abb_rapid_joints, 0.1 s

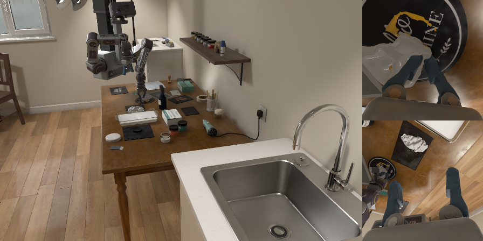R joints 157 23 43 96 75 -57 -36, 365 -214 323, 0 0 -100, 0 -100 0, 72. L joints 124 -11 40 123 27 -4 -14, 254 52 19, 0 0 -100, -71 -71 0, 2. Torso joints 482. Base. Camera 1780 -1808 898, -48 77 -42, 86 52 -2
T_ROB_R: MoveAbsJ [157.1,22.8,42.5,96.3,75.3,-57.0,-35.7], vmax, fine, tool0;
T_ROB_R: g_MoveTo 72.0;
T_ROB_L: MoveAbsJ [123.9,-11.5,39.7,123.3,26.5,-3.7,-14.2], vmax, fine, tool0;
T_ROB_L: g_MoveTo 1.7;
Set_torso [481.7];
Set_base [0.0,0.0,0.0];

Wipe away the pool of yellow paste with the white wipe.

T_ROB_L: MoveAbsJ [123.7,-13.6,41.9,123.6,27.3,-3.2,-11.2], vmax, fine, tool0;
T_ROB_L: g_MoveTo 0.0;
